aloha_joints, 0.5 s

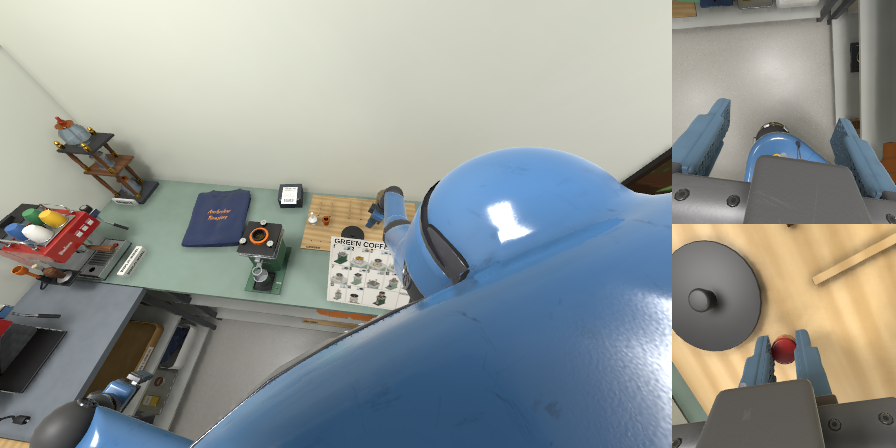R joints 48 34 37 19 -72 -82, 477 -558 857, 23 21 -95, 47 -88 -8, 22. L joints 30 -11 129 0 -98 0, 376 386 1032, 29 18 -94, 50 -86 -1, 94. Torso joints 826. Base. Head -38 55. Camera 87 -45 1741, 45 -35 -82, -62 -79 0
[0.518, -0.192, 2.246, -0.009, -1.706, 0.004, 1.00, 0.842, 0.593, 0.637, 0.331, -1.251, -1.435, 0.24, 0.826, 0.000, 0.000, 0.000, -0.663, 0.960]

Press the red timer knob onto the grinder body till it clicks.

[0.519, -0.192, 2.246, -0.008, -1.706, 0.003, 1.00, 0.704, 0.508, 0.940, 0.259, -1.593, -0.903, 0.11, 0.826, 0.000, 0.000, 0.000, -0.663, 0.960]
